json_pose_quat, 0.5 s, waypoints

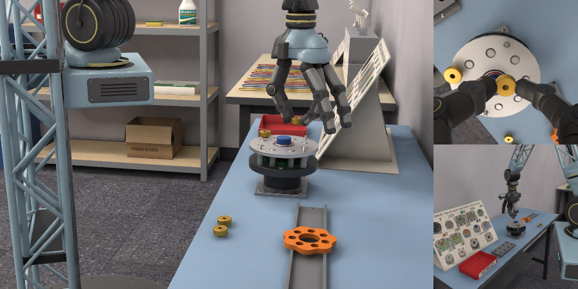R 441 -349 157, 0 0 -100, 57 -82 1, 18, tips 0 -22 175, 30 95 176, 0 20 177, -30 95 176. Camera 21 -1410 426, 22 93 -28, 97 -23 0
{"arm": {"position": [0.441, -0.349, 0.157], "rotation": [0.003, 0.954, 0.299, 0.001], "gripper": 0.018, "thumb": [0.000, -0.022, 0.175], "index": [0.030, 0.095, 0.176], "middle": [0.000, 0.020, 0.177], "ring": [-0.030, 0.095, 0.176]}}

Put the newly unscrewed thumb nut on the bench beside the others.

{"arm": {"position": [0.290, -0.453, 0.143], "rotation": [0.001, 0.971, 0.240, 0.001], "gripper": 0.004, "thumb": [0.000, -0.014, 0.172], "middle": [0.000, 0.006, 0.172]}}
